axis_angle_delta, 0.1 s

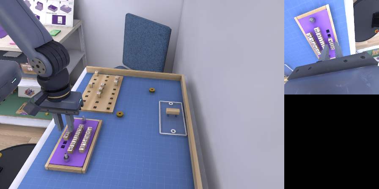R 451 -106 71, 0 0 -100, -100 -1 0, 21. Base. Camera 689 -509 518, -4 80 -60, 100 8 5

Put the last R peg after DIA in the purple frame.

position: -0.1 4.8 1.2; rotation: -0.04 0.89 0.45 0.1
base: 0.0 0.0 0.0
